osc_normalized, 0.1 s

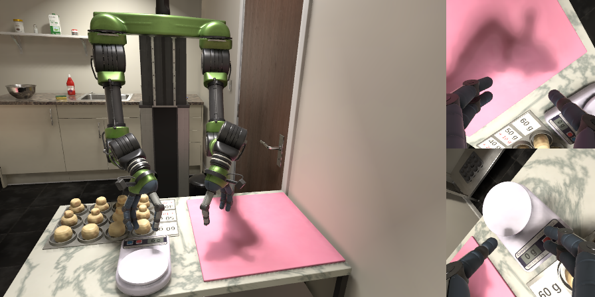R 665 -83 105, 44 -1 -90, -60 -75 -29, 66, tips 0 -42 145, 12 41 147, -12 41 147. L 643 127 110, 0 0 -100, 70 -71 0, 80, tips 0 49 145, 12 -48 146, -12 -48 147. Base. Camera 1361 -34 563, -92 22 -32, 22 97 4

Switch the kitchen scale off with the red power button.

[0.000, 0.000, 0.000, 0.000, 0.000, 0.000, -0.05, 0.000, 0.000, 0.000, 0.000, 0.000, 0.000, 0.000, 0.000, 0.000, 0.000, 0.000, 0.000, 0.000, 0.000, 0.000, -0.28, 0.000, 0.000, 0.000, 0.000, 0.000, 0.000, 0.000, 0.000, 0.000, 0.000, 0.000, 0.000]
